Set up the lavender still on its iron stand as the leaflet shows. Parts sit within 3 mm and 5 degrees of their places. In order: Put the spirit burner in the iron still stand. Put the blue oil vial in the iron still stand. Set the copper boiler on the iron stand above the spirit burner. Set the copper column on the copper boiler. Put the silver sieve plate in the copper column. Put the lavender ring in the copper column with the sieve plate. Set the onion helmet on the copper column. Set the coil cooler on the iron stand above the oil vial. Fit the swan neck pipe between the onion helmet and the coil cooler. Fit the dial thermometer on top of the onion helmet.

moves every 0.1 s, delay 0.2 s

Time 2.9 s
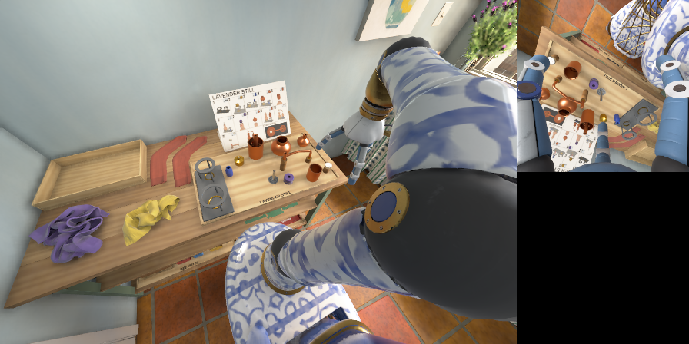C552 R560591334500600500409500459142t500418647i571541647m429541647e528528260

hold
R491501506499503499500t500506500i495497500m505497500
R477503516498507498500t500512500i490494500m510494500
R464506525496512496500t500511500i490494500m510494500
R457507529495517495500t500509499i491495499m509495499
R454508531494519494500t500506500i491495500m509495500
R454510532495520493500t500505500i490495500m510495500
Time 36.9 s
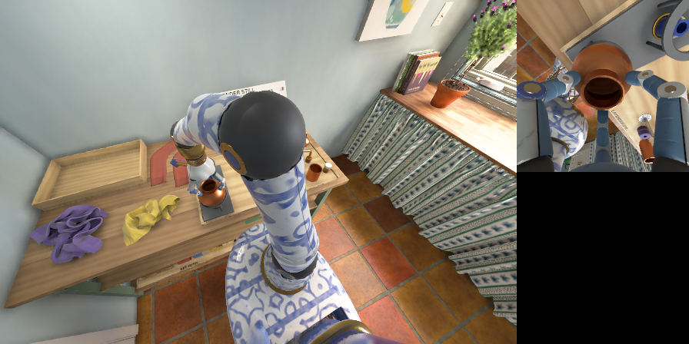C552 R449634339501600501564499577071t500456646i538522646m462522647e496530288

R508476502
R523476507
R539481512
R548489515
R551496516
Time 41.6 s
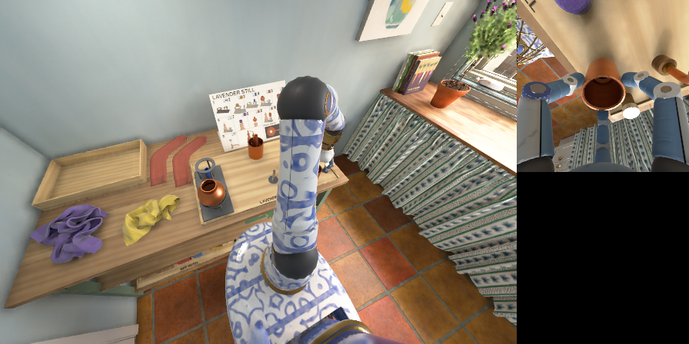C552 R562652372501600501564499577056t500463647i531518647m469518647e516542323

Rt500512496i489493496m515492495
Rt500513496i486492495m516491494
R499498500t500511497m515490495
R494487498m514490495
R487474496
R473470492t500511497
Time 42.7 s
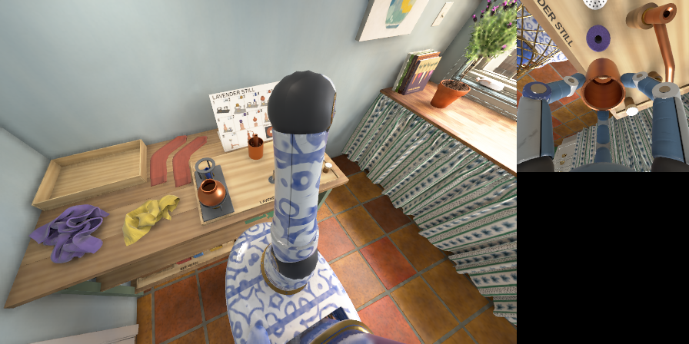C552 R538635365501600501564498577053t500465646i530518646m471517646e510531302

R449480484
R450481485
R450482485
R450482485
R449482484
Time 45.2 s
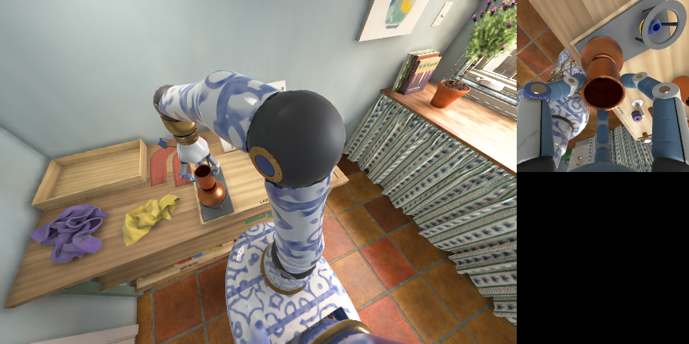C552 R449614339501600501564499577053t500465646i530518646m470517647e504528284

R500507500
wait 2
R500500500t500509498i491494498m511493497
Rt500503499i497498499m504497499
Rt500499500i501500500m499500500
Rt500499500i501501500m499501500
Rt500498500i501501500m499501500
Rt500498500i502501500m498501500
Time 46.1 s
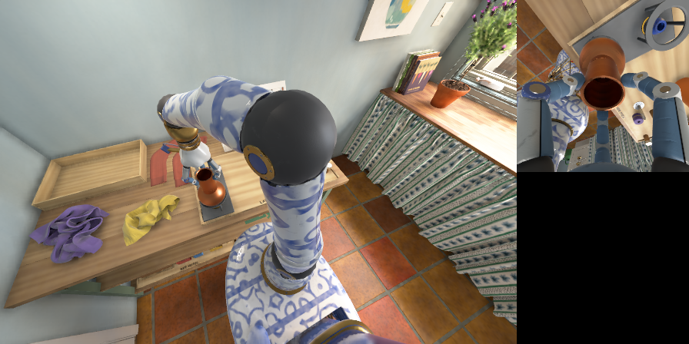C552 R449617339502600501564498577058t500463647i531519646m468518647e502528285

Rt500494500i505503500m494503500
Ri505503500m494503500
Rt500496500i504502500
hold
Ri502500500
R500495500
R500490500
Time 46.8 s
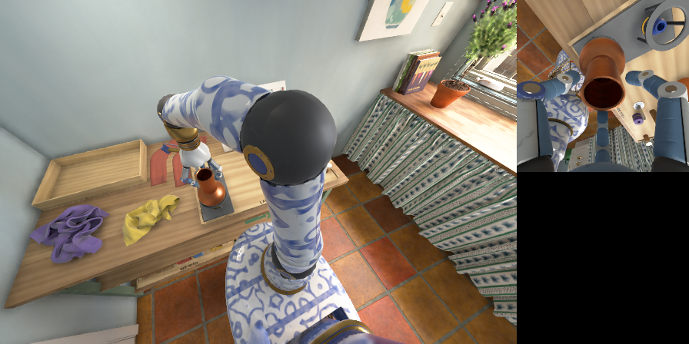C552 R449617339502600501564498577070t500457646i537521646m462521647e502528285

R500485500
R500484500
R500489500
hold
hold
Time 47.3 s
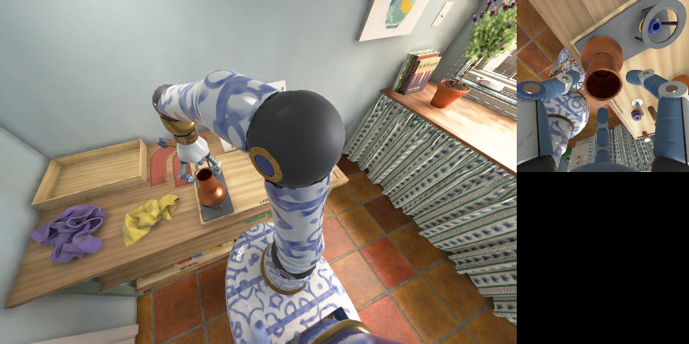C552 R449611339502600501564498577070t500457646i537521646m462521647e504528284

hold
R511490505t500505500i496498500m505497499
R523483512t500511500i491495500m510495499
R537490518t500512500i490494500m511494500
R545505522t500512500i490494500m510495500
R548515523t500512500i490495500m510494500
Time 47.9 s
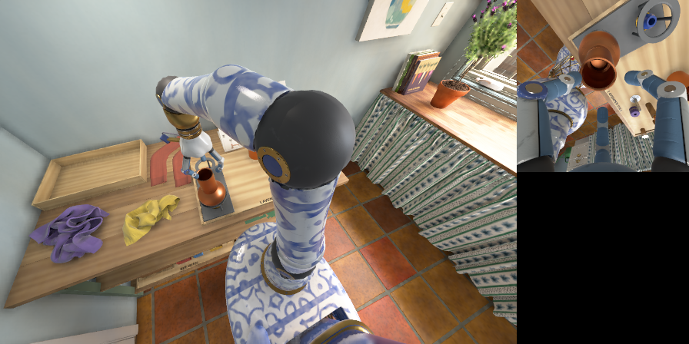C552 R458607344501600501564499577053t500467647i531517646m470517646e508527283

R547520523t500505500i490495500m509495500
R547524523t500505500i496498500m504498500
R546526522t500503500i496498500m504498500
R545527522501500500500t500503499i498498499m503498499
R543528522t500506498i493495497m508495497
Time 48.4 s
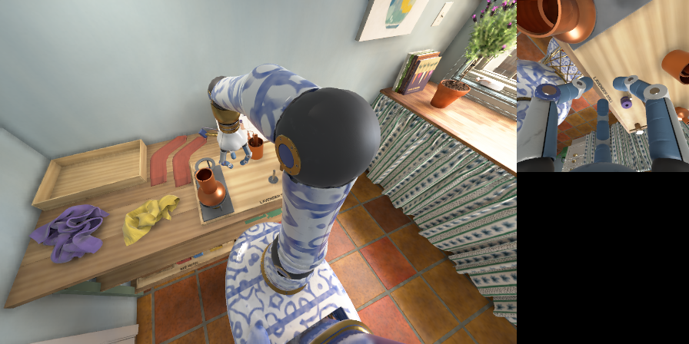C552 R483618355501600500564499577030t500478647i520512646m480512647e511527285

R544530522t500501500i499499500m501499500e487504519
R542531520t500504499i496498499m504498498
R539531519t500498501i502502502m497502502
R536531518t500498501
R528528514i502501501
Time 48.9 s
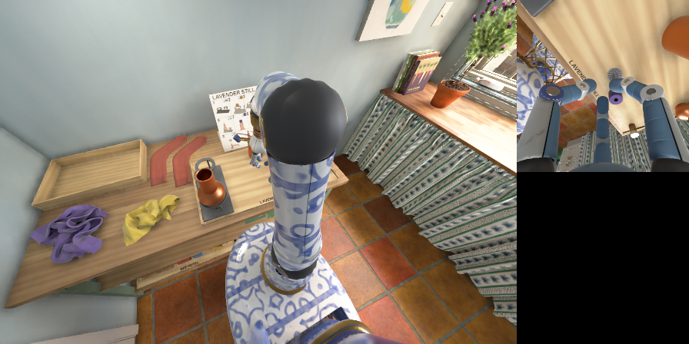C552 R506634366501600500564499577020t500482645i516509645m485509645e505530296

R519523509
R510513504
hold
R500500500
hold
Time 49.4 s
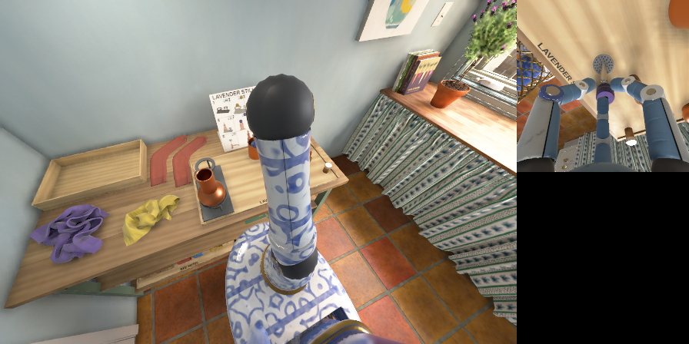C553 R515644370501600501563499577025t500480647i518510646m482510647e503533305

R499502500
R499509501
R500517501
R500520501
R500518500
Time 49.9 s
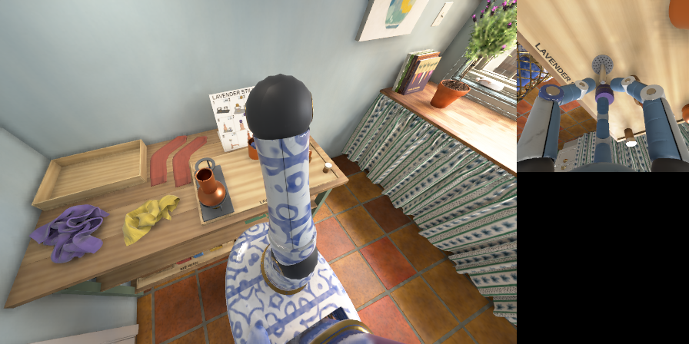C552 R514648370501600501564499577025t500480647i518510646m482510647e501534307

R500510500
R500503500
hold
hold
Rt500503500i498499500m503498500
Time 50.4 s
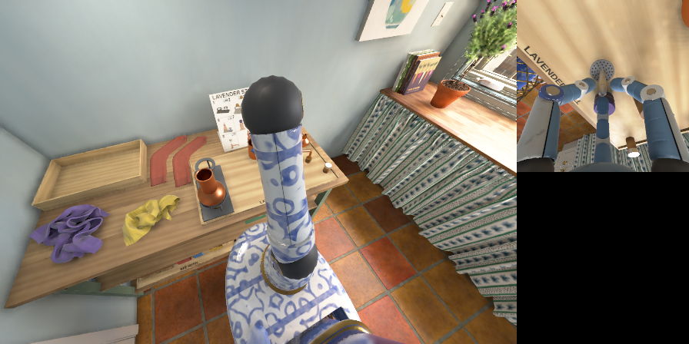C552 R514653370501600501563499577025t500480647i518510646m482510647e500536310

Rt500505500i496498500m505497500
Rt500505500
Rt500505500i496498500m505497500
Rt500505500i496498500m505497500
Rt500505500i496498500m505497500
Rt500501500i496497500m501499499
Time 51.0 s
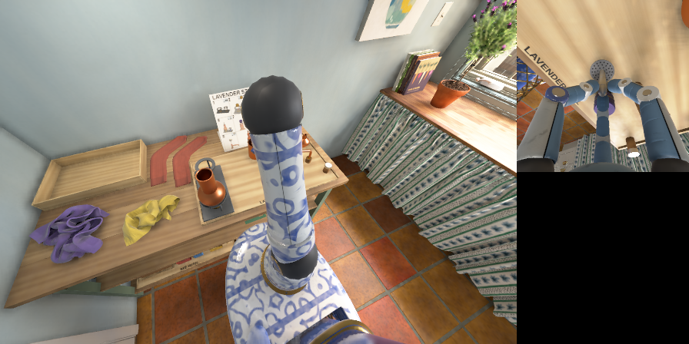C552 R514652370501600501563499577012t500487647i513508646m488507647e500536310

Rt500502499i499499499m503498498
Rt500505497i495497497m507496496
Rt500507496i493496495m510495495
R500498500
R499485499
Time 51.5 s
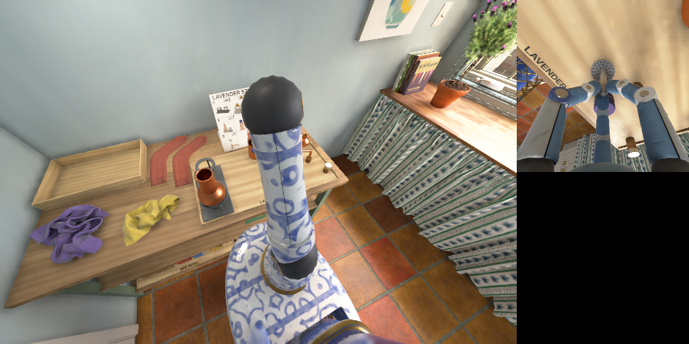C552 R514653370501600501563499577008t500489646i511507646m490506647e500536310

R496471498t500506498m508495496
R489460495
R482455491
R475455487t500507496i491495495m510494494
R471457486t500508496i490494495m511494494
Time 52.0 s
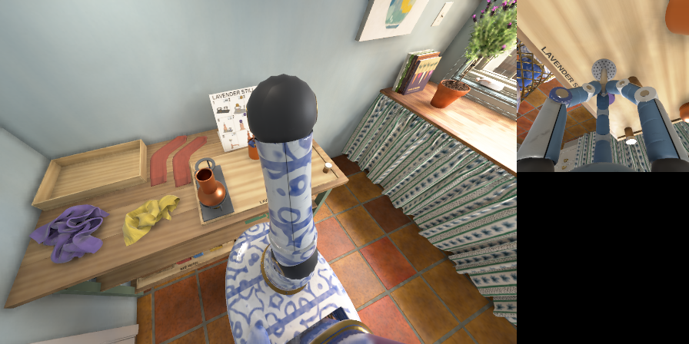C553 R510637368501600501563498577008t500489647i511507646m490506647e504531299

R467460485i489494494m511493493
R465462483t500508496
R464464482
R462465481m511494494
R461467481
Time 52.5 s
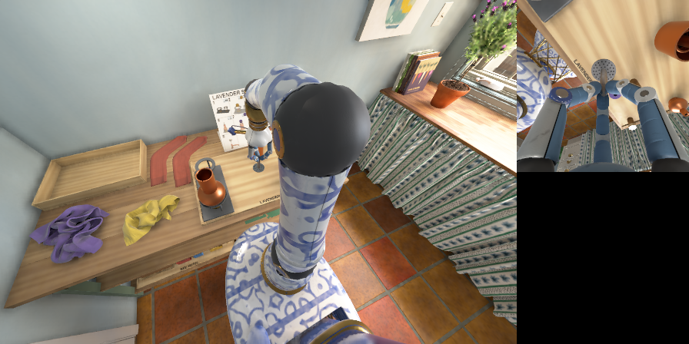C552 R493616360501600502564498577007t500489646i511506646m491505646e512527285

R460469481
R460470481
R459472480
R457474479
R457477479
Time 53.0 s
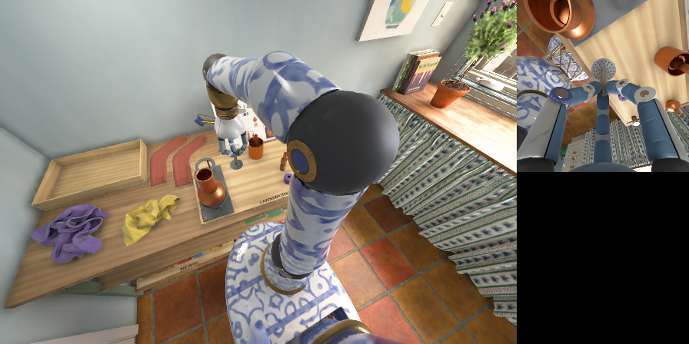C552 R469598349501600502564498577007t500489646i511506646m491505647e514527281

R457481479
R460489480
R471502486
R483513492
R494511497
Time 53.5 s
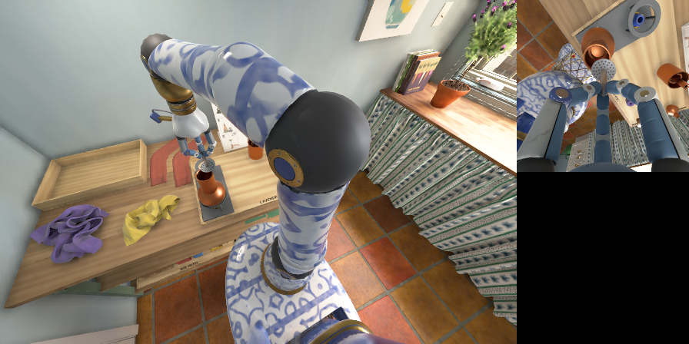C552 R450593340502600501564498577007t500489646i511506646m491505647e508527282

R499504499
hold
R500500500
R500501500
R500505500499500500500
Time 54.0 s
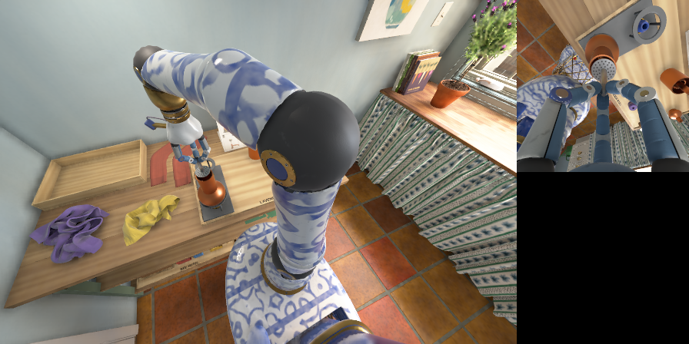C552 R449595339501600501564498577007t500489646i511506646m491505647e507527282

R500510500498500500500
R500515500
R501519500
R501522500
R500523500
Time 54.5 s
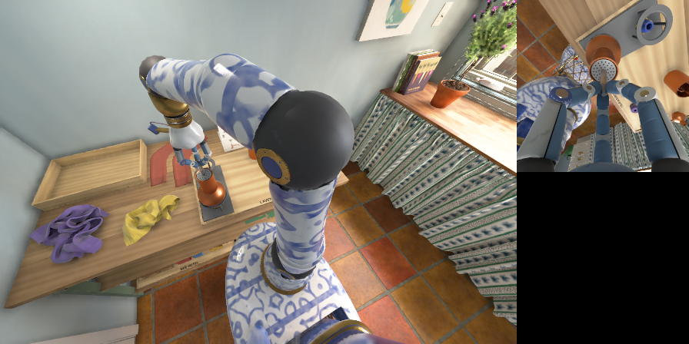C552 R449601339501600499564500577007t500489646i511507646m491505647e505527283

R500522500
R500520500
R501517500
R501513500
R500506500500500500500
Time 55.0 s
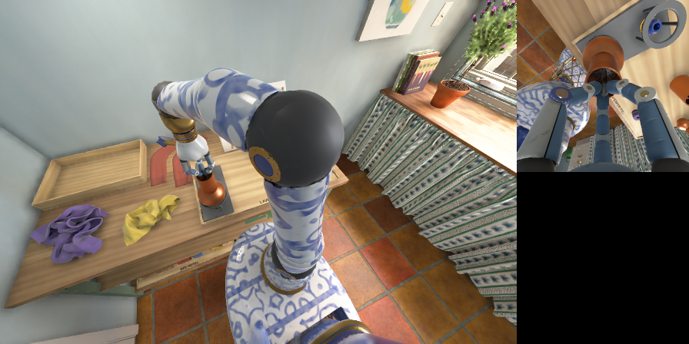C552 R449613339501600499564500577007t500489646i511507646m491505647e503528284

R500502500
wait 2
Rt500504498i495497497m506497497
Rt500500501i499500500m501500500
Rt500499500i501500500m499500500
Rt500498500i501501500m498501500
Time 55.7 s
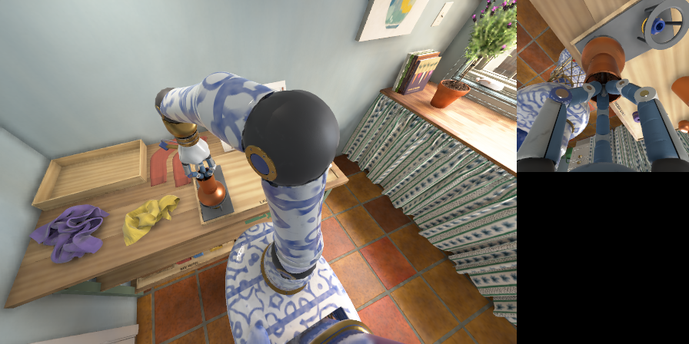C552 R449614339501600499564500577008t500489646i512507646m491506647e503528285

Rt500498499i502501500
Rt500497500i502501500m498502500
Rt500498500i502501500m498501500
Rt500498500m497502500
Ri499500500
Rt500499500i499500500
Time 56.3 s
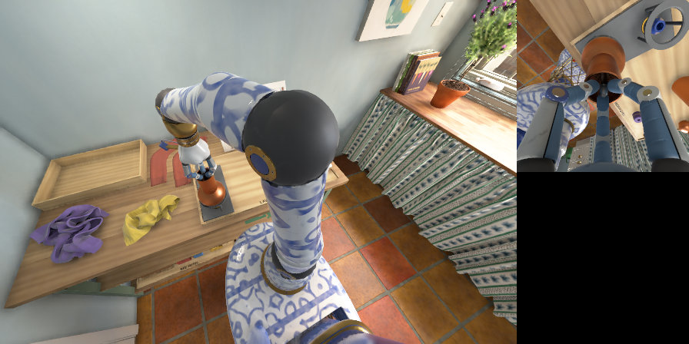C552 R449614339501600499564500577016t500484646i515509646m487508647e503528284

R500497500t500499500
R500493500i501500500
R500488500i501500500
R500485500
R500487500
hold
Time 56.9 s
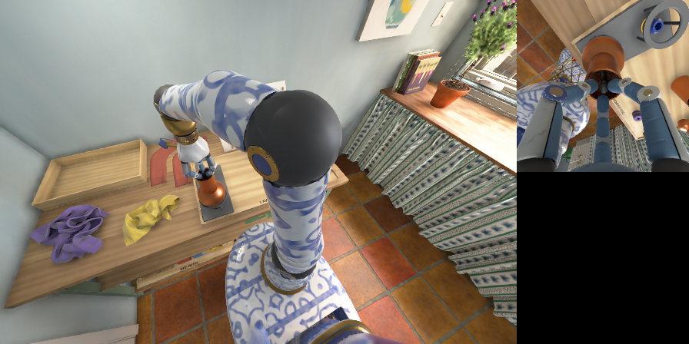C552 R449611339501600499564500577018t500483646i515508646m485509647e504528284

hold
R500500500
hold
R507497502500499500500t500494500i505503500m495503500
R519493507500498500500t500488500i510506500m490506500
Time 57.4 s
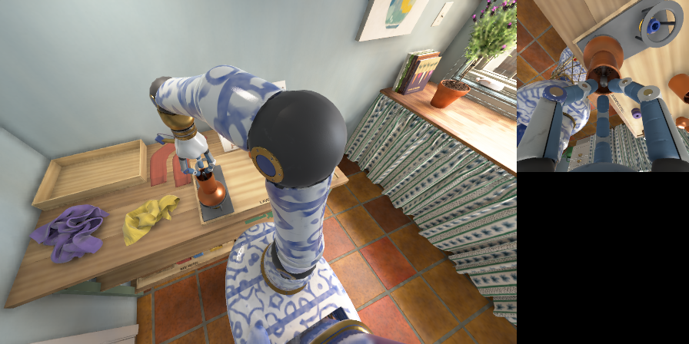C552 R449608339501600499563500577018t500483646i515509646m485509647e504528284

R532496512500497500500t500484500i514508500m486508500
R541506515500495500500t500484500i514508500m485508500
R546515517500494500500m490506500
R547520517500493500500
R545522517500493499500
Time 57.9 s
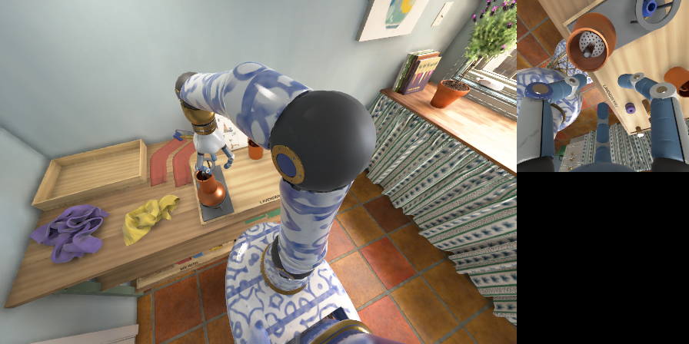C552 R469611346501600499557500582058t500463647i531518646m468518647e511527282

R545523517501494499500
R545524516501494499500
R545524516501493500500
R544526517500493500500
R543526516500494500500
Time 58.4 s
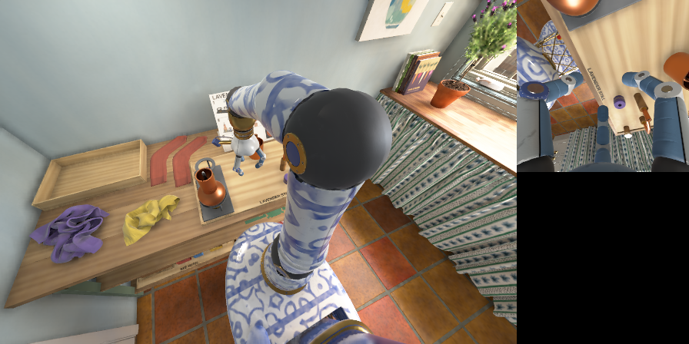C552 R490623354501600500547500588060t500462647i533519646m467519647e513527283

R543527516501494499500
R542527516501494499500e487505521
R542528515501494499500e485507526
R541529515501494499500e488509531
R540530515501494500500
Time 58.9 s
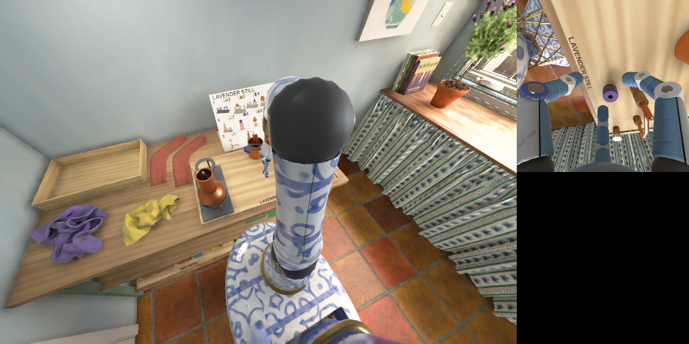C552 R513637362501600500537500593060t500462647i533519646m467519647e507529295

R537530514501495500500
R532528512501496500500
R523523508
R513516505
R505507502
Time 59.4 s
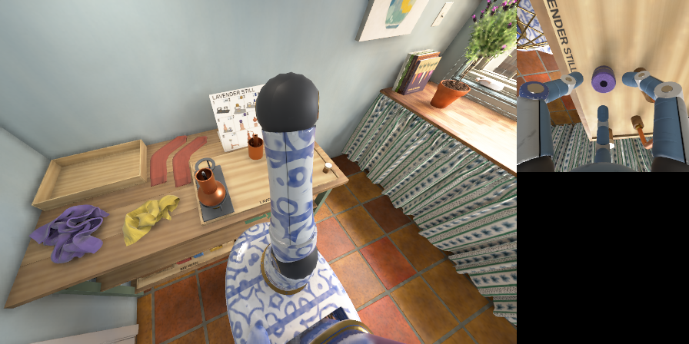C553 R531652368500600500530500596060t500462647i533519646m467519647e506536312

hold
hold
hold
hold
R499508500
R499516500499499500500
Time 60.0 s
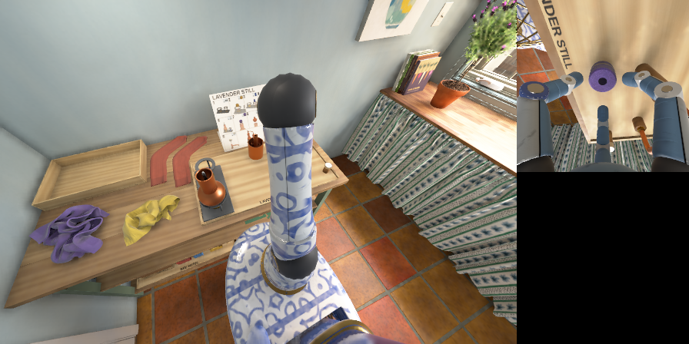C552 R532654368501600501530499596060t500462647i533519646m467519647e507537314

R500518500
R500515500500500500500
R500509500
hold
hold
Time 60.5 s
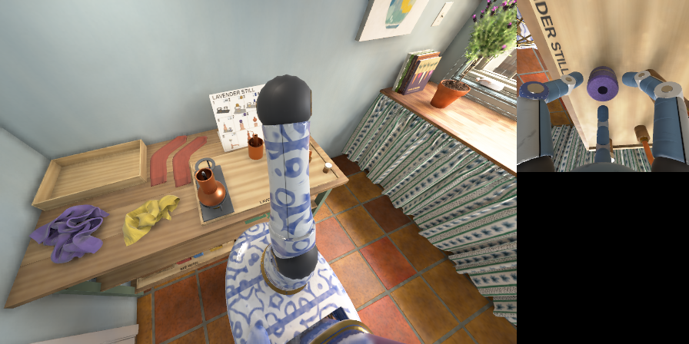C552 R532662368501600500529500596060t500462647i533519646m467519647e506540319

hold
Rt500505500i496498500m505497500
hold
Rt500505500
Rt500505500i496498500m505497500
Rt500505500i497498500m505497500
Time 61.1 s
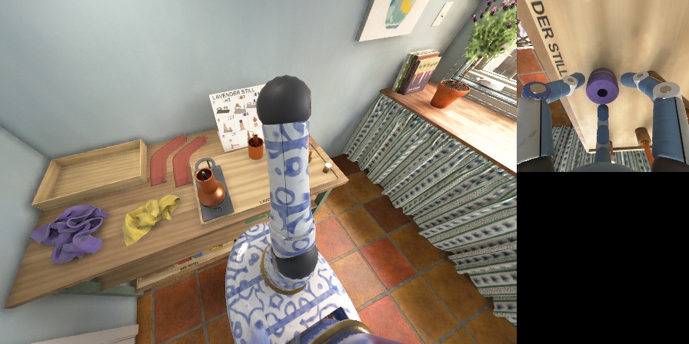C552 R532662369501600500529500596052t500466647i530517646m471517647e506540319

Rt500505500i497498500
Rt500505500i497498500m505497500
Rt500499500i497498501m500499500
Rt500501499i499500500m502498499
Rt500505498i495497498m506495497
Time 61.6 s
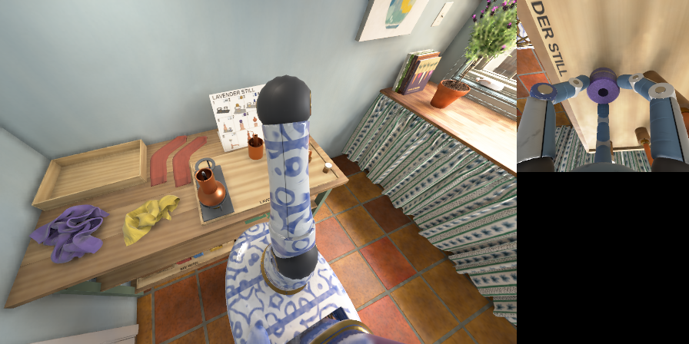C552 R532662369501600500529500596042t500471647i526515647m475515647e506540319

Rt500509497i493496497m510494496
hold
R498493499
R494480497t500507498
R485470494i493496497
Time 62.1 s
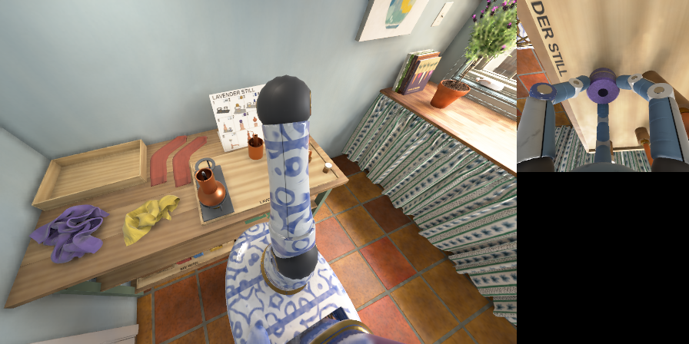C553 R532661368501600500529500596040t500472646i525514646m476514647e506539318

R473466490
R465465488
R462466486
R462467486
R461468486
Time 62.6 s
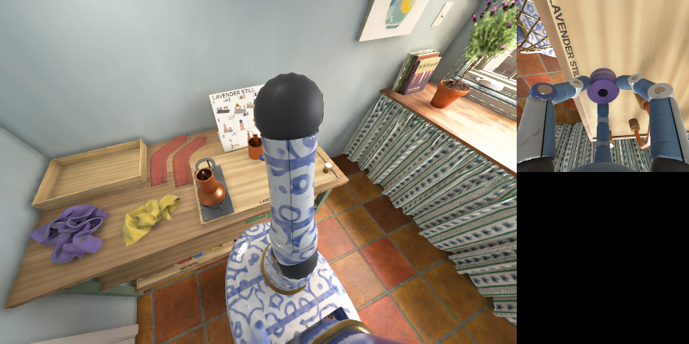C552 R518643363501600501529499596039t500473646i525514646m476514646e506531300

R460468485
R460468485
R459468486
R458469485
R459470485
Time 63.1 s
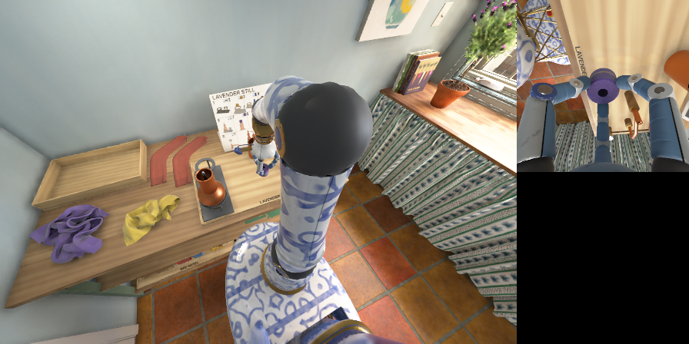C552 R494625355501600501529499596039t500473646i525514646m476514646e513527285

R459471485
R458471485
R458472485
R458472485
R457473484
